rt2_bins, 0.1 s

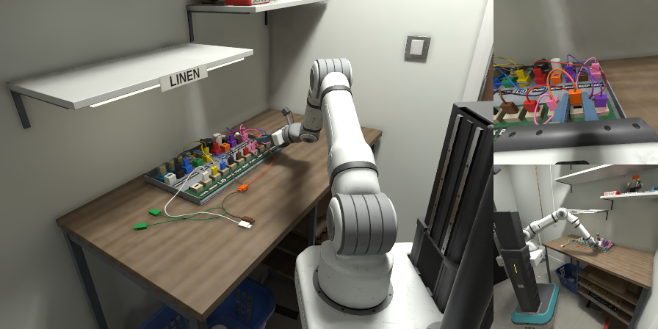R 219 -750 74, 75 -56 -35, -60 -80 0, 21. Base. Camera 268 553 651, 1 -88 -47, -100 1 -4

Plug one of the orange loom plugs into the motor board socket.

0 128 128 126 128 128 128 255 128 128 128
